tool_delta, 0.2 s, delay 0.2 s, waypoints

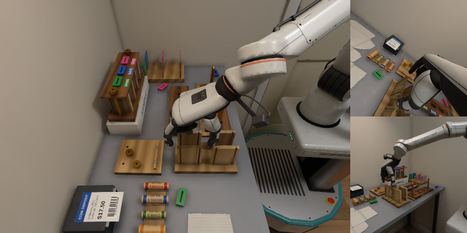R 31 474 334, -1 100 2, -100 -1 3, 67, tips 22 6 176, 22 127 178, 9 62 105, -14 57 94, -30 56 84. Base. Camera 620, -2 73 68, 100 3 0

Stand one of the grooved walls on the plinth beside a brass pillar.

R500501502499502499499t500500500i500500500m500500500r500500500l500500500 B501500500
